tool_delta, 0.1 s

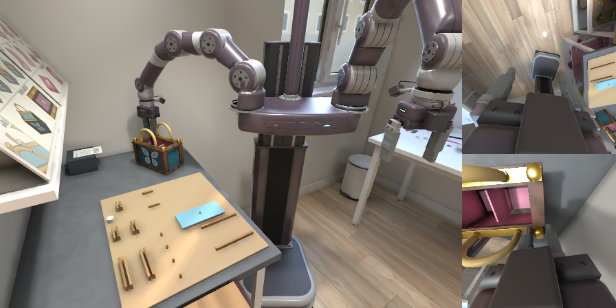R -383 438 1100, 0 100 0, -91 0 41, 29. L 417 253 503, 0 100 0, -100 0 -1, 94. Base. Camera 578, 1 45 89, 100 -1 0

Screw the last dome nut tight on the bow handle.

R500500500500500455500 L500500500 B500500500
